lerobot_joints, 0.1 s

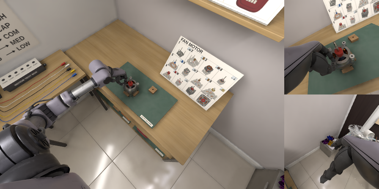R joints -3 7 135 -21 -100 67, 402 -362 246, 31 13 -94, 38 -92 0, 96, tips 15 -12 123, 26 105 124, 5 106 125, -16 106 122, -40 102 103. L joints -7 43 103 45 -58 16, 451 447 102, -6 -20 -98, -100 -6 8, 0, tips 15 -36 123, 21 -57 124, 5 -44 65, -12 -41 57, -27 -38 53. Torso joints 480. Base. Head 43 63. Camera 206 43 833, 33 31 -89, 68 -73 0
{"right_j1.pos": -3.0, "right_j2.pos": 7.0, "right_j3.pos": 134.6, "right_j4.pos": -21.2, "right_j5.pos": -100.2, "right_j6.pos": 66.6, "right_grip.pos": 100, "right_thumb_x.pos": 15.0, "right_thumb_y.pos": -12.0, "right_thumb_z.pos": 123.1, "right_index_x.pos": 25.9, "right_index_y.pos": 105.4, "right_index_z.pos": 124.4, "right_middle_x.pos": 5.0, "right_middle_y.pos": 106.2, "right_middle_z.pos": 125.3, "right_ring_x.pos": -16.1, "right_ring_y.pos": 106.2, "right_ring_z.pos": 121.7, "right_little_x.pos": -39.7, "right_little_y.pos": 102.0, "right_little_z.pos": 103.2, "left_j1.pos": -7.0, "left_j2.pos": 43.1, "left_j3.pos": 102.8, "left_j4.pos": 45.2, "left_j5.pos": -58.3, "left_j6.pos": 15.6, "left_grip.pos": 0, "left_thumb_x.pos": 14.6, "left_thumb_y.pos": -36.4, "left_thumb_z.pos": 123.2, "left_index_x.pos": 21.3, "left_index_y.pos": -56.8, "left_index_z.pos": 124.0, "left_middle_x.pos": 5.0, "left_middle_y.pos": -43.7, "left_middle_z.pos": 65.3, "left_ring_x.pos": -11.5, "left_ring_y.pos": -40.6, "left_ring_z.pos": 57.4, "left_little_x.pos": -27.2, "left_little_y.pos": -37.9, "left_little_z.pos": 53.0, "t1.pos": 480.4, "forward.pos": 0.0, "left.pos": 0.0, "turn_left.pos": 0.0, "pan.pos": 43.2, "tilt.pos": 63.1}

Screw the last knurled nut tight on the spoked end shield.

{"right_j1.pos": -2.9, "right_j2.pos": 6.8, "right_j3.pos": 134.6, "right_j4.pos": -21.4, "right_j5.pos": -100.1, "right_j6.pos": 66.5, "right_grip.pos": 100, "right_thumb_x.pos": 15.0, "right_thumb_y.pos": -11.9, "right_thumb_z.pos": 123.1, "right_index_x.pos": 25.9, "right_index_y.pos": 105.4, "right_index_z.pos": 124.4, "right_middle_x.pos": 5.0, "right_middle_y.pos": 106.2, "right_middle_z.pos": 125.3, "right_ring_x.pos": -16.1, "right_ring_y.pos": 106.2, "right_ring_z.pos": 121.8, "right_little_x.pos": -39.7, "right_little_y.pos": 102.0, "right_little_z.pos": 103.2, "left_j1.pos": -5.8, "left_j2.pos": 44.6, "left_j3.pos": 101.0, "left_j4.pos": 51.4, "left_j5.pos": -58.2, "left_j6.pos": 7.9, "left_grip.pos": 0, "left_thumb_x.pos": 16.5, "left_thumb_y.pos": -50.0, "left_thumb_z.pos": 118.1, "left_index_x.pos": 20.4, "left_index_y.pos": -45.5, "left_index_z.pos": 119.4, "left_middle_x.pos": 5.0, "left_middle_y.pos": -44.2, "left_middle_z.pos": 62.9, "left_ring_x.pos": -11.4, "left_ring_y.pos": -41.0, "left_ring_z.pos": 56.6, "left_little_x.pos": -27.1, "left_little_y.pos": -38.4, "left_little_z.pos": 51.9, "t1.pos": 480.4, "forward.pos": 0.0, "left.pos": 0.0, "turn_left.pos": 0.0, "pan.pos": 43.2, "tilt.pos": 63.1}
